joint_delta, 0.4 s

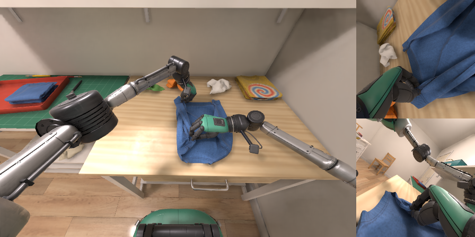R joints 38 56 -46 108 128 -49 -80, 426 -62 40, 3 59 -81, 2 80 59, 0, tips 13 37 123, 21 46 124, 5 49 124, -12 47 122, -28 49 109. L joints 85 2 -73 48 65 -68 -34, 657 -25 36, 15 37 -91, -32 89 31, 0, tips 16 -43 124, 22 -59 125, 4 -55 126, -13 -51 121, -28 -53 110. Torso joints 191. Base. Head 0 38. Camera 168 0 453, 66 0 -75, 0 -100 0

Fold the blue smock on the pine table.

R481498513486521489469500t505528487i497485492m500494497l500500500 L501490490494486502510500t503470484i499515494m501511495r500500500l501500500 B500500500
